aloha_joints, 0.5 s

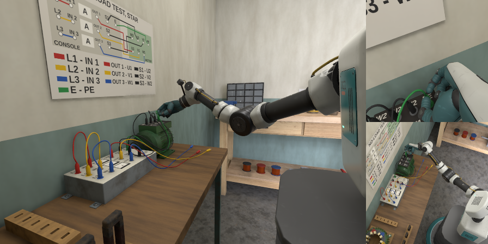R joints 65 26 59 48 -64 31, 755 -364 181, 39 69 -61, 89 -46 4, 0, tips 18 36 106, 19 59 106, 6 44 70, -10 41 63, -22 40 57. Torso joints 245. Base. Camera 176 367 306, 50 -85 -17, -86 -51 -2
[1.128, 0.449, 1.032, 0.837, -1.117, 0.540, 0.00, 0.018, 0.036, 0.106, 0.019, 0.059, 0.106, 0.006, 0.044, 0.070, -0.010, 0.041, 0.063, -0.022, 0.040, 0.057, 0.245, 0.000, 0.000, 0.000]

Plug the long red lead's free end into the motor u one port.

[1.119, 0.502, 1.118, 0.829, -1.214, 0.539, 0.09, 0.018, 0.030, 0.106, 0.018, 0.063, 0.108, 0.006, 0.043, 0.075, -0.010, 0.041, 0.066, -0.021, 0.039, 0.060, 0.246, 0.000, 0.000, 0.000]
